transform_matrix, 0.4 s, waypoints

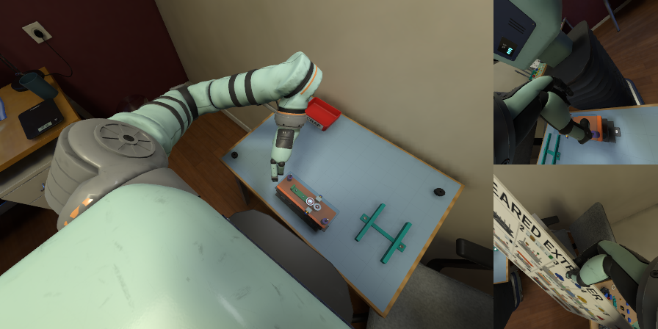R 253 -519 445, -29 41 -87, 50 -71 -50, 0, tips 13 33 103, 18 43 105, 4 43 104. L 288 133 193, -3 -2 -100, 88 46 -4, 34, tips 13 -7 93, 12 -72 94, 5 -37 62. Base. Head 39 58. Camera 107 42 609, 30 33 -89, 63 -77 -8
right matrix: 0.817 0.500 -0.288 0.253 0.577 -0.706 0.410 -0.519 0.001 -0.502 -0.865 0.445; gripper: 0.000; thumb: 0.013 0.033 0.103; index: 0.018 0.043 0.105; middle: 0.004 0.043 0.104
left matrix: -0.464 0.885 -0.035 0.288 0.886 0.464 -0.022 0.133 -0.003 -0.041 -0.999 0.193; gripper: 0.034; thumb: 0.013 -0.007 0.093; index: 0.012 -0.072 0.094; middle: 0.005 -0.037 0.062
base: 0.000 0.000 0.000
head: 0.685 1.015

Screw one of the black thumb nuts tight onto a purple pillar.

right matrix: 0.817 0.499 -0.289 0.253 0.577 -0.705 0.413 -0.518 0.003 -0.504 -0.864 0.445; thumb: 0.020 0.068 0.081; index: 0.015 0.021 0.091; middle: 0.005 0.029 0.096
left matrix: -0.464 0.885 -0.035 0.288 0.886 0.464 -0.021 0.133 -0.002 -0.041 -0.999 0.193; middle: 0.005 -0.037 0.063
base: -0.002 0.011 0.203
